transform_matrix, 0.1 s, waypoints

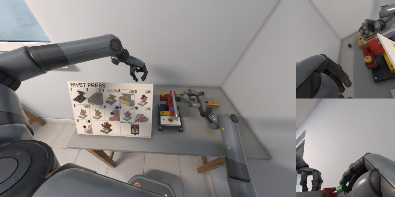R 550 -77 942, 7 100 -5, 62 -1 78, 9, tips 17 36 122, 25 64 124, 6 60 122, -14 43 57. L 578 180 1004, 0 -6 -100, -53 85 -5, 19, tips 17 -29 123, 25 -65 124, 6 -65 125, -13 -40 66. Base. Head 14 46. Camera 128 19 1334, 67 17 -72, 24 -97 0
right matrix: -0.781 0.621 0.066 0.550 0.080 -0.006 0.997 -0.077 0.619 0.784 -0.045 0.942; gripper: 0.009; thumb: 0.017 0.036 0.122; index: 0.025 0.064 0.124; middle: 0.006 0.060 0.122; ring: -0.014 0.043 0.057
left matrix: -0.847 -0.532 0.004 0.578 -0.531 0.845 -0.057 0.180 0.027 -0.050 -0.998 1.004; gripper: 0.019; thumb: 0.017 -0.029 0.123; index: 0.025 -0.065 0.124; middle: 0.006 -0.065 0.125; ring: -0.013 -0.040 0.066
base: 0.000 0.000 0.000
head: 0.242 0.805

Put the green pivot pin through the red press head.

right matrix: -0.784 0.617 0.062 0.549 0.086 0.009 0.996 -0.074 0.614 0.787 -0.060 0.942; gripper: 0.000; thumb: 0.022 0.064 0.108; index: 0.023 0.045 0.117; middle: 0.006 0.049 0.117; ring: -0.013 0.043 0.057
left matrix: -0.849 -0.529 -0.002 0.577 -0.528 0.848 -0.054 0.180 0.030 -0.045 -0.999 1.004; thumb: 0.017 -0.030 0.123
